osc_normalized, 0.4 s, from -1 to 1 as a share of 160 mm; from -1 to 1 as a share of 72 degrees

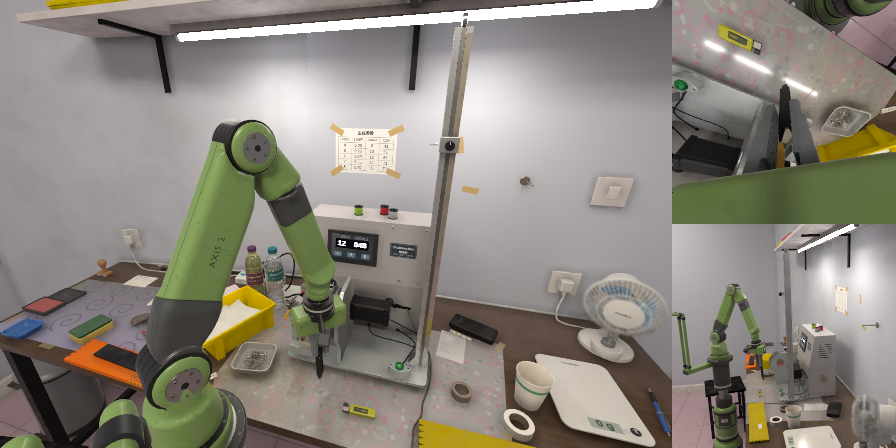R 272 89 142, 5 9 -99, -100 8 -4, 16. Camera 45 -399 666, 45 82 -36, 88 -48 0

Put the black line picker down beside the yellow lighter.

[-0.029, -0.107, 0.000, -0.126, 0.008, 0.175, 1.00]
